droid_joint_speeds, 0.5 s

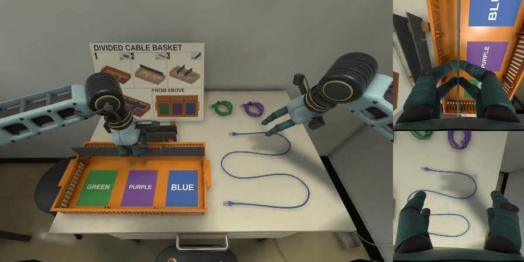R joints 52 66 -44 124 67 -96 128, 466 -278 927, 33 -4 -94, 16 -98 9, 112, tips 19 -66 131, 19 66 131, -19 66 131, -19 -66 131. L joints 80 56 -84 120 -97 88 -117, 414 181 869, 4 -3 -100, -100 1 -4, 0, tips 19 6 130, 19 -6 131, -19 -7 131, -19 6 130. Torso joints 627. Base. Head 0 52. Camera 129 0 1321, 62 0 -79, 0 -100 0

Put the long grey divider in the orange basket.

[0.00, 0.00, 0.00, 0.00, 0.00, 0.00, 0.00, 0.00, 0.000, 0.000, 0.000, 0.000, 0.000, 0.000, 0.000, 0.000, 0.000, 0.000, 0.000, 0.000, -0.02, 0.02, 0.00, 0.01, -0.01, -0.03, 0.01, 1.00, 0.000, 0.002, 0.003, 0.000, 0.000, 0.000, 0.000, 0.000, 0.000, 0.000, 0.000, 0.000, 0.000, 0.000, 0.000, 0.000, 0.00, 0.00]
